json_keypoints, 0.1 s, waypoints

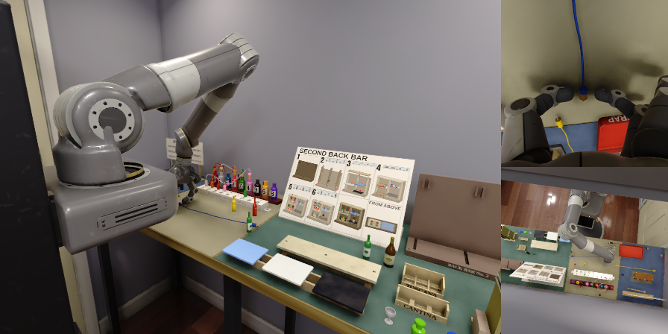R 428 361 869, -11 14 -98, -99 -2 10, 33, tips 0 -29 158, 30 124 157, 0 27 160, -30 121 161. Base. Camera -106 -501 1275, 73 64 -25, 66 -75 1
{"arm": {"points": [440.8, 343.9, 986.9, 454.5, 361.0, 865.9, 401.8, 360.0, 871.4], "thumb": [0.0, -29.3, 157.7], "index": [30.3, 124.5, 157.1], "middle": [0.0, 27.0, 159.6], "ring": [-30.3, 120.7, 160.6]}, "base": [0.0, 0.0, 0.000]}

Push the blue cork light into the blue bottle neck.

{"arm": {"points": [442.7, 344.4, 986.3, 454.8, 361.1, 865.0, 401.5, 360.2, 871.5], "thumb": [0.0, -29.8, 158.3], "index": [30.3, 124.1, 157.5], "middle": [0.0, 28.1, 159.2], "ring": [-30.3, 125.7, 156.6]}, "base": [0.0, 0.0, -0.001]}
